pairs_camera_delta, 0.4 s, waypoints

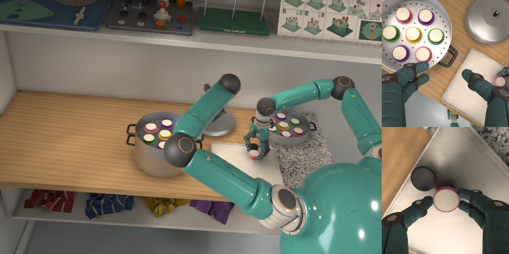R 266 105 1651, -9 78 62, 66 51 -55, 38, tips 0 -28 146, 12 27 147, -12 28 147. L 54 -22 1444, -29 47 83, 87 -22 43, 53, tips 0 36 145, 12 -34 146, -12 -34 147. Base. Camera 1097, 10 -79 -61

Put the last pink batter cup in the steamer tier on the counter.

R: position x=+0 y=-5 z=-3 grip=-16 thumb thumb_x=+0 thumb_y=+8 thumb_z=-2 index index_x=+0 index_y=-6 index_z=-2 middle middle_x=+0 middle_y=-6 middle_z=-2 | L: position x=+0 y=+0 z=+0 grip=+1 thumb thumb_x=+0 thumb_y=+0 thumb_z=+0 index index_x=+0 index_y=+0 index_z=+0 middle middle_x=+0 middle_y=+0 middle_z=+0
